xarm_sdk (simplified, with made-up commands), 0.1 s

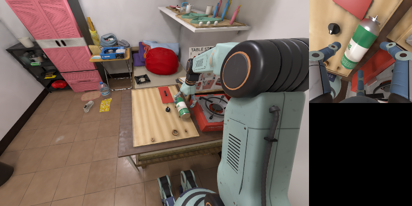R 487 -106 98, 0 1 -100, -4 -100 -1, 105, tips 0 -61 147, 52 30 147, -53 31 147. Base. Camera 58 194 610, 65 -14 -74, -21 -98 0
arm.set_servo_cartesian([486.5, -105.6, 98.0, -179.6, 0.1, -2.3])
arm.set_gripper_position(630)
arm.move_thumb(0.0, -60.7, 146.6)
arm.move_index(52.4, 30.3, 146.8)
arm.move_middle(-52.7, 30.6, 146.7)
base.move(0.0, 0.0, 0.0)

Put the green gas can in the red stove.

arm.set_servo_cartesian([485.1, -108.6, 79.2, -179.6, 0.1, -2.4])
arm.set_gripper_position(633)
arm.move_thumb(0.0, -60.9, 146.5)
arm.move_index(52.5, 30.9, 146.6)
arm.move_middle(-53.0, 30.9, 146.7)
base.move(-0.2, 0.0, 0.0)
